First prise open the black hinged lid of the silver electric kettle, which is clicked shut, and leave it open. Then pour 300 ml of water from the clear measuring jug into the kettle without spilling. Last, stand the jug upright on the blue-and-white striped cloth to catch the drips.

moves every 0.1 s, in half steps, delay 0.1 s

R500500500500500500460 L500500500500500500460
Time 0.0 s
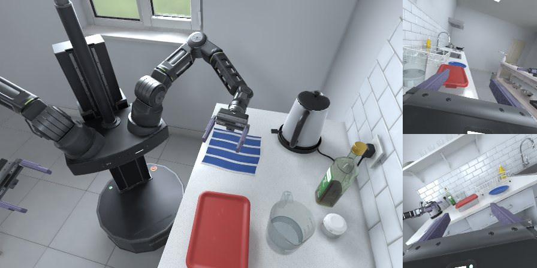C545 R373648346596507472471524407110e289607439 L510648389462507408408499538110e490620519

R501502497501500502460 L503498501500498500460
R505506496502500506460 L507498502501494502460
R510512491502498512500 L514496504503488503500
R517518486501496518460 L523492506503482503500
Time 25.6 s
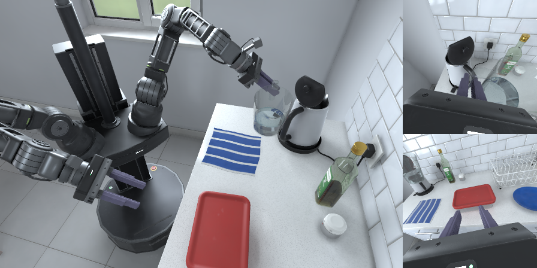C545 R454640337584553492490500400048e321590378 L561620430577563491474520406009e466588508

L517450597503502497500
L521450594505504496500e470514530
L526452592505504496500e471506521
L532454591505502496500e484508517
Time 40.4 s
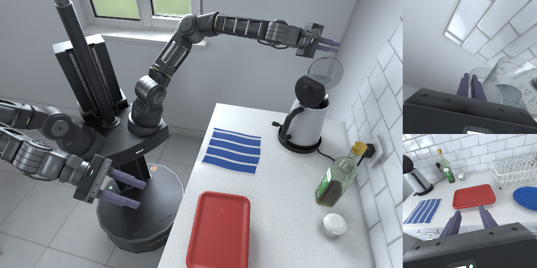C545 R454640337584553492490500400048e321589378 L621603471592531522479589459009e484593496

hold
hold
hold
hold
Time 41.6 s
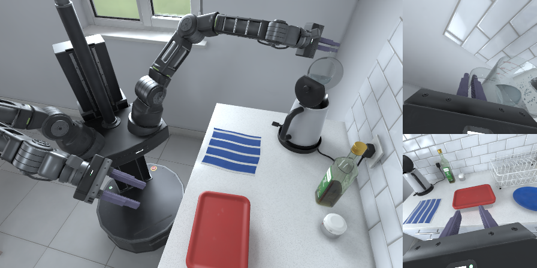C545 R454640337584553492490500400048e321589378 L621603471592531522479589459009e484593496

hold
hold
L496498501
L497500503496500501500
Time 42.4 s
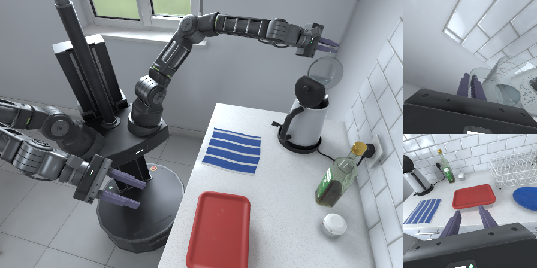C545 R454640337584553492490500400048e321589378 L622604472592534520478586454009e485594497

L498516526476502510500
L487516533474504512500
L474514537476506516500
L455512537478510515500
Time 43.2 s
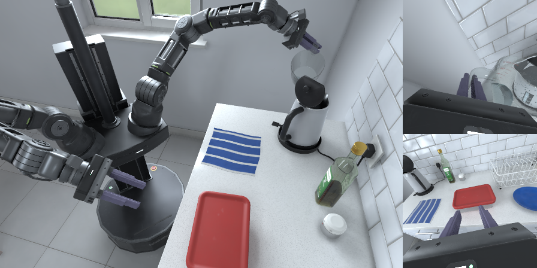C545 R454640337584553492490500400048e321590378 L610612485583556495455560433009e478600515

L413540483484518515500
L419548467484518517500
L425554454484518517500
L432556443486518515500
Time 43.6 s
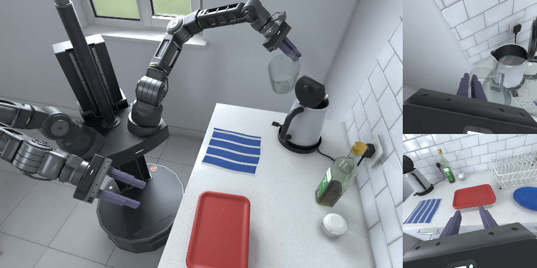C545 R454640337584553492490500400048e321590378 L592621482574563477440545434009e468607527

L435556438486516515500
L438556433486516515500
L441556430486516515500
L445554429486516515500
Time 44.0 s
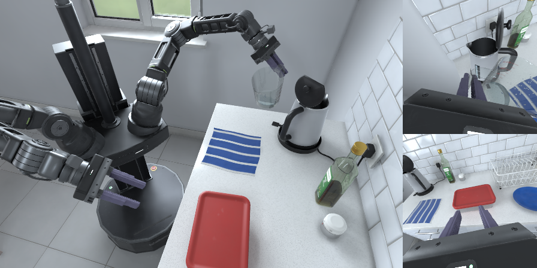C545 R454640337584553492490500400048e321589378 L578634469563567462429532438009e464614533

L444554427486516515500
L444552427486516515500
L447552429486514515500
L447552429486514515500
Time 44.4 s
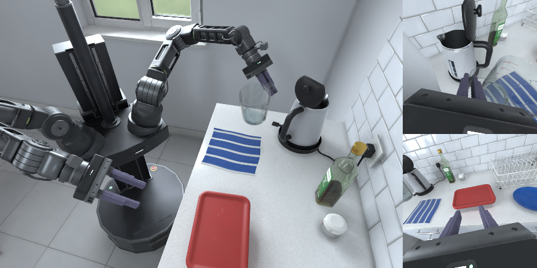C545 R454640337584553492490500400048e321589378 L566646453551568448419518444009e464620536

L447550429487516512500
L450550434487514512500
L454548439489512512500
L461544449490510509500
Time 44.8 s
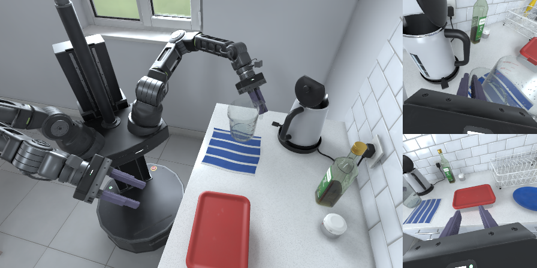C545 R453640337584553492490500400048e321589378 L555658438539567437413505451009e467626537

L469540461492508507500
L478534475494506506500
L486528488
L492522496499502503500
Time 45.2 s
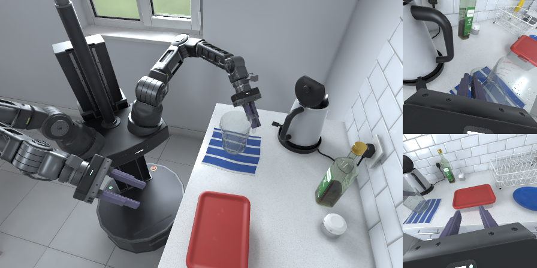C545 R454640337584553492490500400048e321589378 L549667429531565431410498457009e470631537

L497514499
L498508501
L498504501
hold
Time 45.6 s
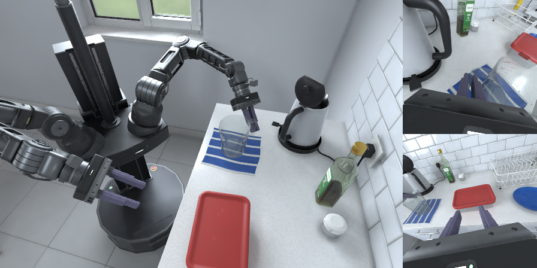C545 R454640337584553492490500400048e321589378 L549671428530565430409497458009e470632537

hold
L496498501499500503500
hold
L498498501500500500519
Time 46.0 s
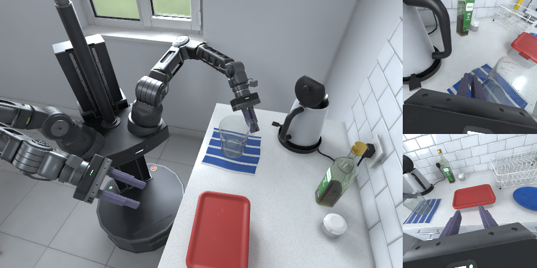C545 R454640337584553492490500400048e321589378 L548672428530565430409496458009e470632537

hold
hold
hold
hold
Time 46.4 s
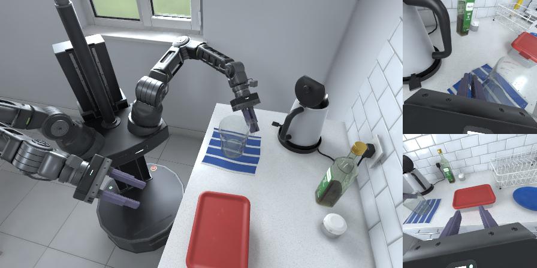C545 R454640337584553492490500400048e321589378 L549672428530565430409497458009e470632537

hold
hold
hold
hold
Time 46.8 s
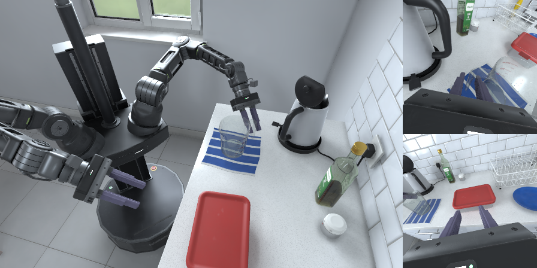C545 R453640337584553492490500400048e321589378 L548672428530565430409496458028e470632537

hold
L497496503
L494490508
L492484515
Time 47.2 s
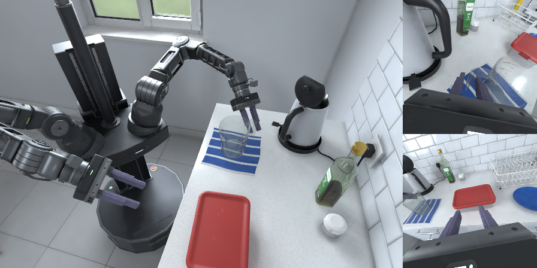C545 R453640337584553492490500400048e321589378 L548672428530565430409496458028e470632537

L488476523
L486466529500500500540
L483452533500500500540
L483442534500500500540
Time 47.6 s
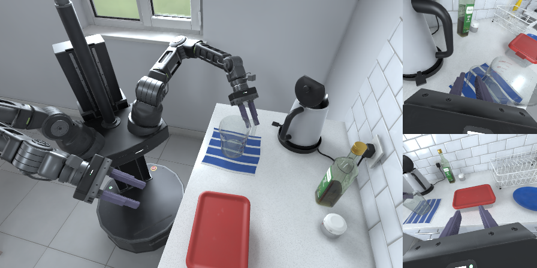C545 R453640337584553492490500400048e321589378 L546667433530565430410496458028e466633539

L485434532500500500540
L487428527500500500540
L490432522500500500532
L492442515
